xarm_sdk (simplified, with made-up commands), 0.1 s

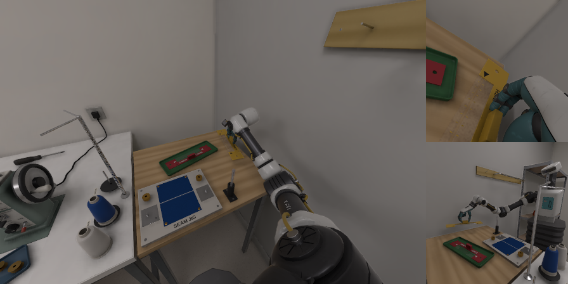R 537 -566 109, 8 -3 -100, 92 -38 8, 43, tips 15 16 124, 24 73 125, 7 73 125, -10 40 61, -21 40 55. Base. Head -38 35. Camera 60 -61 566, 65 -50 -58, -61 -79 0
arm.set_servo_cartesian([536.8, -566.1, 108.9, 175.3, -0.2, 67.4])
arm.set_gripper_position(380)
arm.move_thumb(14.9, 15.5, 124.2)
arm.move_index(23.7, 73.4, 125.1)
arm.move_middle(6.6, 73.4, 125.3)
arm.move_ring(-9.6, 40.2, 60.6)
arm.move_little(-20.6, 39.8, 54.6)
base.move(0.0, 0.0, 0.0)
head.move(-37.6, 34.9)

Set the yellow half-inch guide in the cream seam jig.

arm.set_servo_cartesian([581.6, -553.3, 143.5, 175.3, -0.2, 61.2])
arm.set_gripper_position(251)
arm.move_thumb(16.0, 33.5, 121.2)
arm.move_index(22.8, 65.6, 123.9)
arm.move_middle(6.3, 64.0, 122.5)
arm.move_ring(-9.6, 40.2, 58.4)
arm.move_little(-20.6, 39.5, 53.3)
base.move(0.1, -0.1, 0.0)
